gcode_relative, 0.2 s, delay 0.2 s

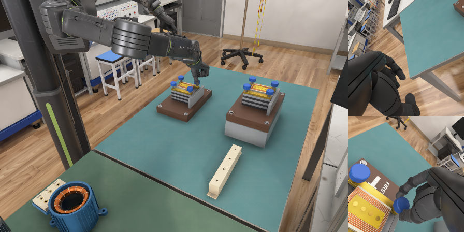R 538 -130 109, 0 0 -100, 64 77 0, 5, tips 3 27 105, 24 50 106, 5 38 59, -8 34 53, -18 34 47. L 453 289 181, 0 0 -100, -93 38 0, 16, tips 14 -20 90, 14 -59 92, 5 -36 62, -8 -34 55, -18 -33 50. Base. Camera 354 -1074 617, 7 81 -58, 99 -11 -3

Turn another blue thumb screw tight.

T1 G91 G1 X0.0 Y0.0 Z0.0 A0.0 B0.0 C0.0 S0.0
T1 M100 (thumb) 1.0 1.6 -1.8
T1 M100 (index) -0.1 0.2 -1.0
T2 G91 G1 X0.0 Y0.0 Z0.0 A0.0 B0.0 C0.0 S15.4
